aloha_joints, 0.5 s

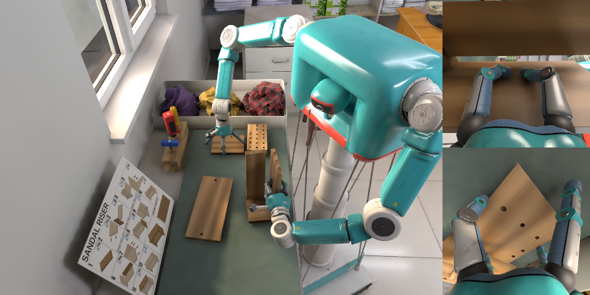R joints 35 69 -86 99 59 -45 170, 300 -416 27, 0 0 -100, -49 -87 0, 113, tips 0 -62 124, 88 0 115, 0 64 124, -91 0 113. L joints 21 15 -43 64 -60 79 -65, 288 -8 153, -42 -91 -1, 63 -30 72, 19, tips 0 19 122, 19 0 122, 0 -14 122, -13 0 122. Torso joints 634. Base. Camera 755 663 1090, -27 -68 -68, -90 43 -7
[0.367, 0.255, -0.755, 1.122, -1.050, 1.375, -1.134, 0.15, 0.000, 0.019, 0.122, 0.019, 0.000, 0.122, 0.000, -0.014, 0.122, -0.013, 0.000, 0.122, 0.614, 1.204, -1.499, 1.728, 1.032, -0.783, 2.963, 0.89, 0.000, -0.062, 0.124, 0.088, 0.000, 0.115, 0.000, 0.064, 0.124, -0.091, 0.000, 0.113, 0.634, 0.000, 0.000, 0.000]

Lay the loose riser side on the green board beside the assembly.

[0.367, 0.256, -0.755, 1.125, -1.049, 1.374, -1.134, 0.03, 0.002, -0.004, 0.107, -0.023, -0.005, 0.079, 0.007, 0.025, 0.085, 0.021, -0.006, 0.092, 0.623, 1.223, -1.492, 1.753, 1.040, -0.797, 2.964, 0.78, 0.000, -0.023, 0.120, 0.079, 0.000, 0.121, 0.000, 0.004, 0.112, -0.085, 0.000, 0.117, 0.634, 0.000, 0.000, 0.000]
